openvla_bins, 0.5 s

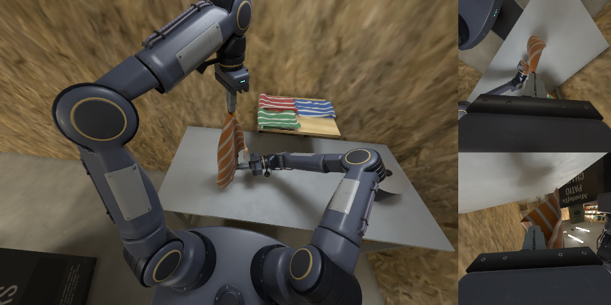R 40 74 778, -97 17 16, 0 69 -72, 2. L 7 -145 486, 2 62 78, -48 -68 55, 2. Base. Head 8 52. Camera 791, 0 -61 -79

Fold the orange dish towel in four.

158 122 118 127 148 113 0 118 136 146 118 122 97 3 128 128 128 128 128
